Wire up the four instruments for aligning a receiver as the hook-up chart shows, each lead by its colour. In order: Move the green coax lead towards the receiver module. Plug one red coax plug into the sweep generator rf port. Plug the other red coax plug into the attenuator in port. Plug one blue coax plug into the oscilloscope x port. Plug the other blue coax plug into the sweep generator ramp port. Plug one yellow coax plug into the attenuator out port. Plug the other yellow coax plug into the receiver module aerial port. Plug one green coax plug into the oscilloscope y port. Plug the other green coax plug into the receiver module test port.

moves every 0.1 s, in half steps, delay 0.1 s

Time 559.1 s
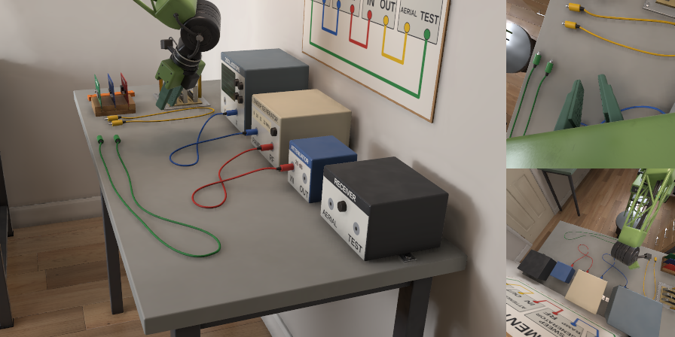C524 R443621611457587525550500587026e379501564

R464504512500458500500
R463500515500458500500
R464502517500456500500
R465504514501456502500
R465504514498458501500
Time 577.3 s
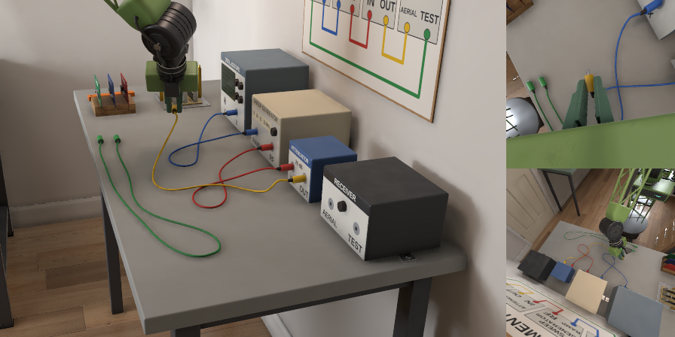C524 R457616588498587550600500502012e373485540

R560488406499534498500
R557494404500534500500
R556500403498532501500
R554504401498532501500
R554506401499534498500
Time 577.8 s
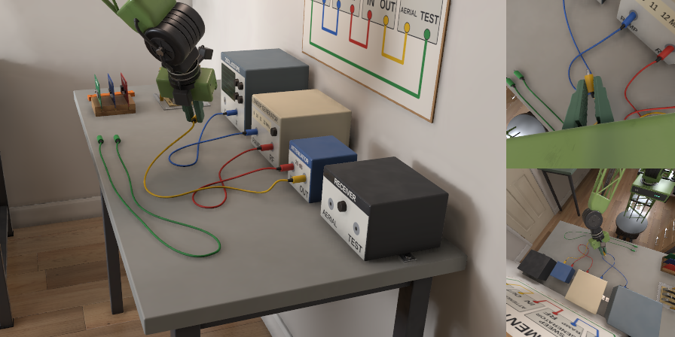C524 R473614562513587547596501472012e376486525

R554508401499534498500
R554506401500534500500
R554506401500534500500
R553506400499534498500
R553506400497534499500
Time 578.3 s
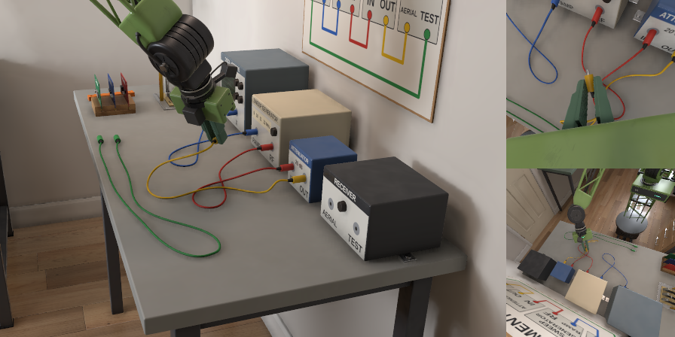C524 R488616533529587540581500441012e379490512

R555508401498534501500
R558510402500534500500
R565514408499534498500
R571520414499534498500
R581526427500534500500
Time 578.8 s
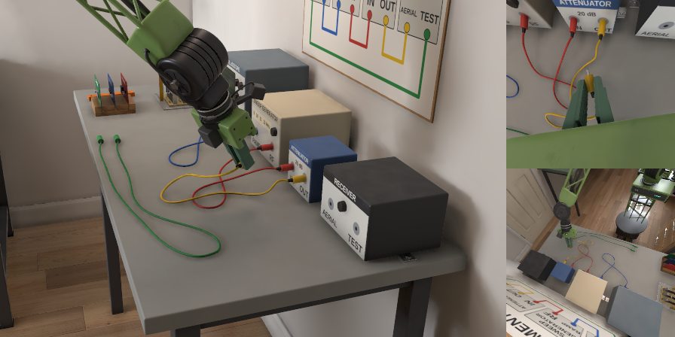C524 R502619510538587530561500421012e384499501

R585532438500534500500
R584536456499530498500
R577534472499526498500
R561526485499518498500
R544520491497512499500
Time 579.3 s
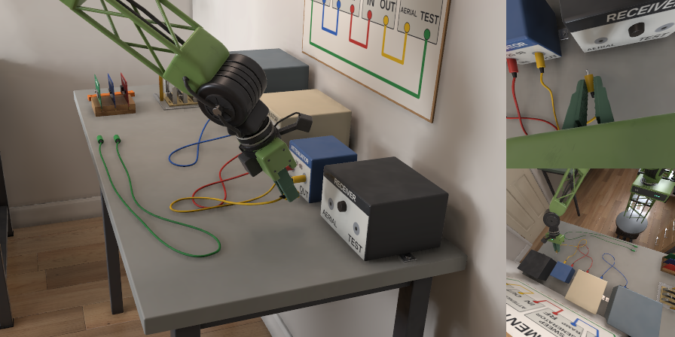C524 R523627496545587519538501408012e395518498

R526510496
R514506499
R504502500
hold
hold
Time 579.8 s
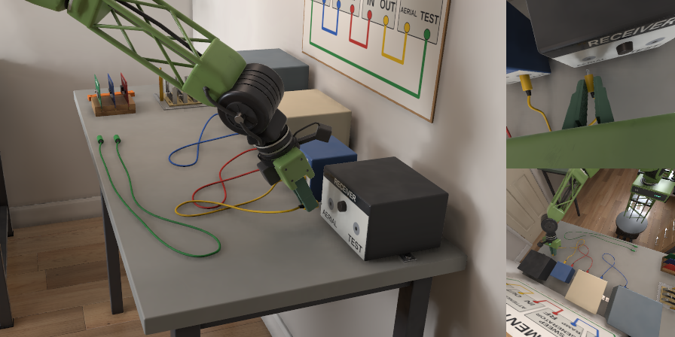C524 R528629495546587517535500406012e397522498

hold
hold
R504500499
R509500496
R509502496
R510500498
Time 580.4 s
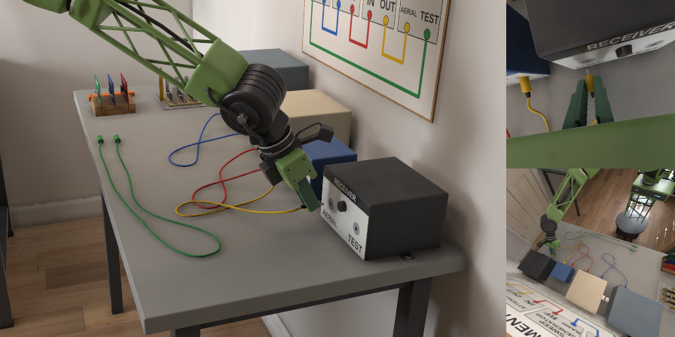C524 R530630495546587517535500406012e397524498

R511498500502502499500
R511500500
R509500501
R510498503
R510500505
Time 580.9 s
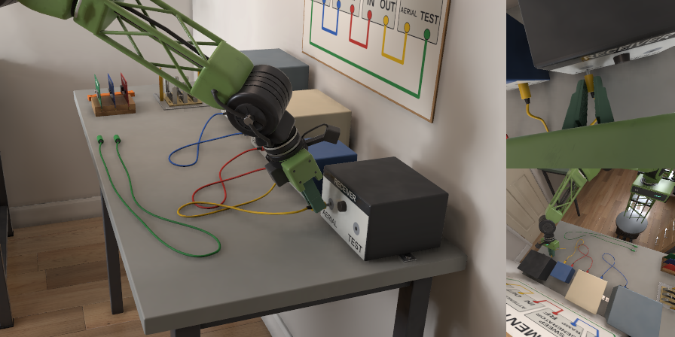C524 R532629495546587517534500406012e399527498

R510502505
R512502504
R515502505
R516502507
R517502506
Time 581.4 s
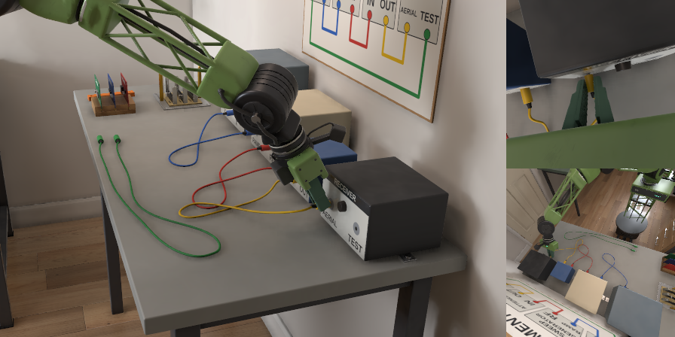C524 R534629496545588517534501406012e400530498

hold
hold
R507502502
R503502501
R500502500
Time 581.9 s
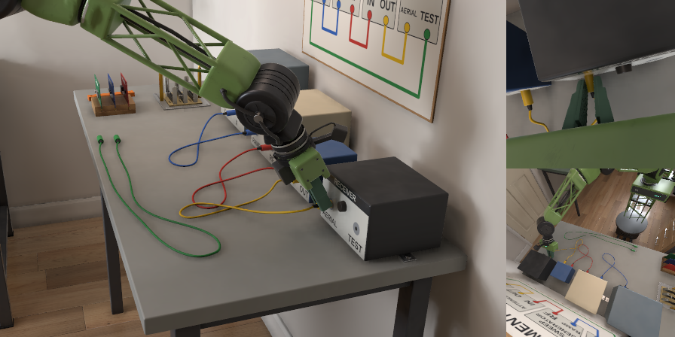C524 R535629496546587517534500406012e400530498

R497500499
hold
hold
R500500500500500500500
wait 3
R500500500500500500513
hold
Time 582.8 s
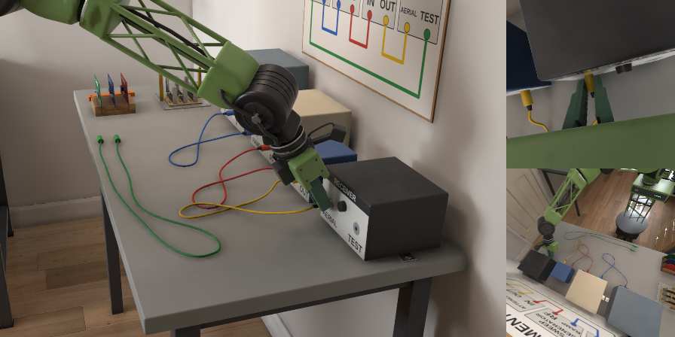C524 R535629496546587517534500406014e400529498

hold
hold
R496494500
R487482501
R472468507
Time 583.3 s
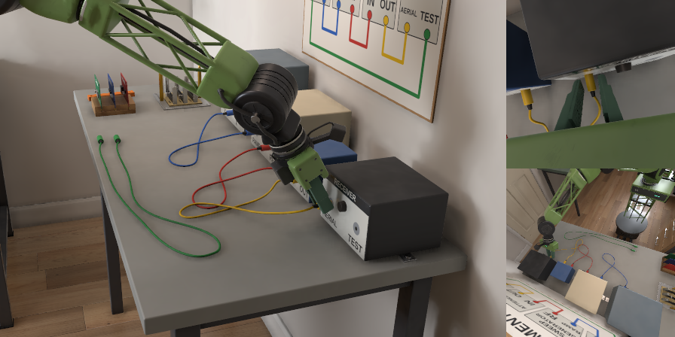C524 R533628496546587517534500406025e399527498

R449458524
R430456545
R420466559
R419484568499494503500
R418494575499484503500
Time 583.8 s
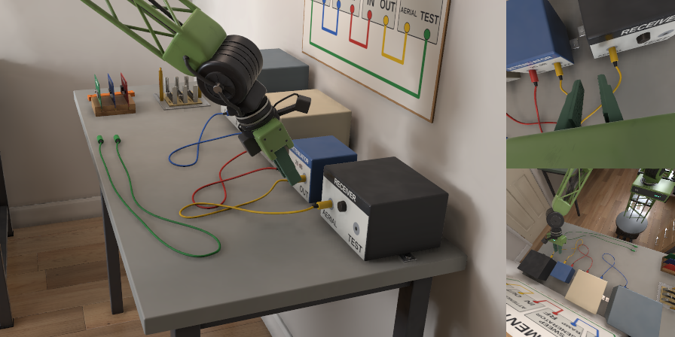C524 R514619510546587518537500407025e388505505

R416496576501474502500
R416500576501466502500
R417504578501462502500
R419504579501460502500
R419504579501460502500
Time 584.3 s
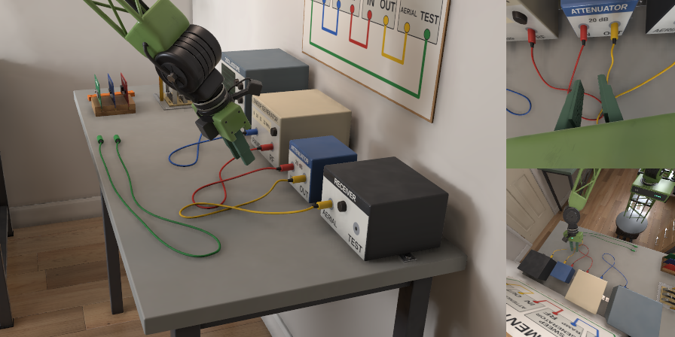C524 R494619528539587530561500421025e380491513

R418502580500460500500
R417504578502460499500
R417504578503460501500
R417504578501460502500
R417504578501460502500
